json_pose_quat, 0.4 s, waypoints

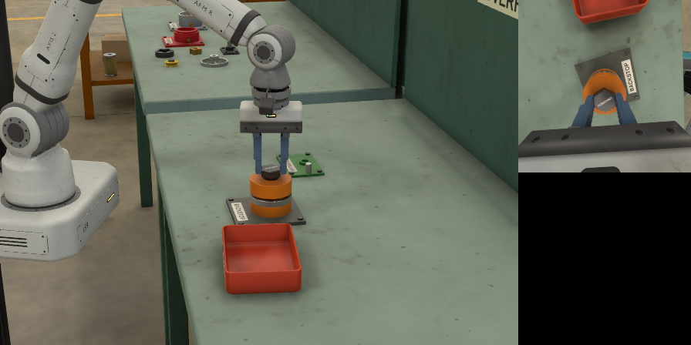R 571 -107 94, 0 -1 -100, -99 -16 0, 34. Camera 815 -1568 680, -17 91 -37, 98 18 0
{"arm": {"position": [0.571, -0.107, 0.094], "rotation": [0.003, 0.762, -0.647, 0.002], "gripper": 0.034}}

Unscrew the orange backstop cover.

{"arm": {"rotation": [-0.001, 0.424, -0.906, 0.002], "gripper": 0.001}}
